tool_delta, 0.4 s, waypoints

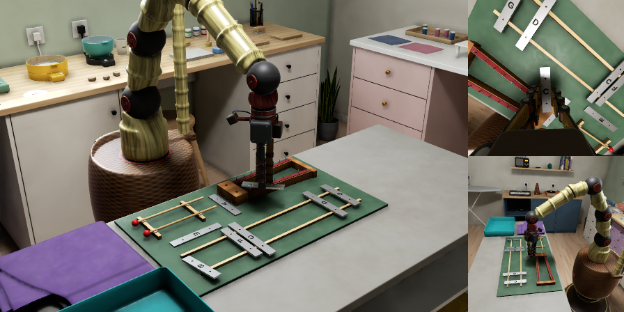R 68 706 1317, 1 100 -1, -22 0 -98, 21. Base. Camera 789, -1 44 90, 100 1 0

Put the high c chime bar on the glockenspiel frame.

R456467501501499566492 B500500500
